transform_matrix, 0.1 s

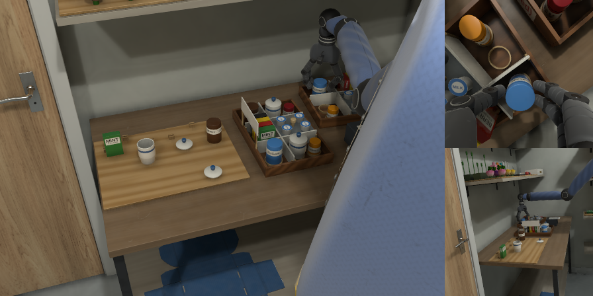R 649 -941 69, 1 0 -100, 99 15 1, 53, tips 0 -38 176, 15 37 178, -15 37 178. Base. Camera 2 521 1021, 48 -62 -63, -80 -60 -2
matrix: -0.147 0.989 0.013 0.649 0.989 0.147 0.001 -0.941 -0.001 0.013 -1.000 0.069; gripper: 0.053; thumb: 0.000 -0.038 0.176; index: 0.015 0.037 0.178; middle: -0.015 0.037 0.178
base: 0.000 0.000 0.000

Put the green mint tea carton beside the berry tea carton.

matrix: -0.147 0.989 0.014 0.649 0.989 0.147 0.001 -0.941 -0.001 0.013 -1.000 0.078; thumb: 0.000 -0.039 0.176
